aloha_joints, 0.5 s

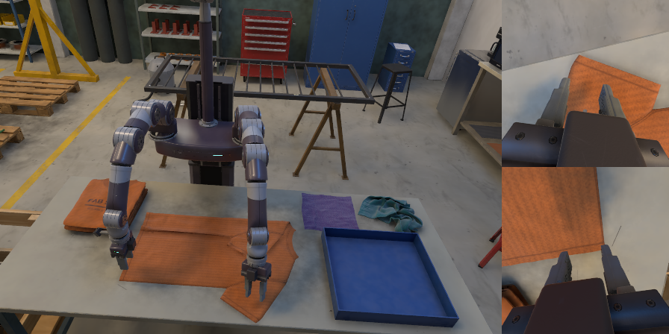R joints 5 66 20 58 0 36 -95, 556 -230 900, 0 0 -100, 100 0 0, 44. L joints 7 81 0 60 6 15 -37, 661 262 897, 39 3 -92, -37 -91 -18, 44. Torso joints 857. Base. Camera 1360 224 1952, -81 -1 -58, -4 100 5
[0.130, 1.419, 0.000, 1.050, 0.100, 0.268, -0.645, 0.47, 0.085, 1.147, 0.352, 1.007, 0.006, 0.633, -1.657, 0.47, 0.857, 0.000, 0.000, 0.000]

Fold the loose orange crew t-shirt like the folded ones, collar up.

[0.106, 1.549, -0.057, 0.879, 0.009, 0.364, -0.168, 0.47, 0.091, 1.225, 0.316, 0.932, 0.005, 0.664, -1.662, 0.47, 0.857, 0.000, 0.000, 0.000]
